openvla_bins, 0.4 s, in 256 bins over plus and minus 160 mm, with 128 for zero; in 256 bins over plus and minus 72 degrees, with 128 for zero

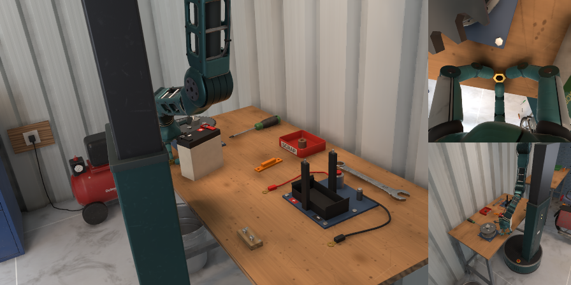R -135 68 1279, 11 90 41, 19 39 -90, 25, tips 0 -21 136, 18 11 136, -18 10 136. Base. Camera 573, -11 -90 -41

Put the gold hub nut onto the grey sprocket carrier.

128 128 128 128 128 128 23 128 130 128 126 127 128 130 127 128 128 128 128
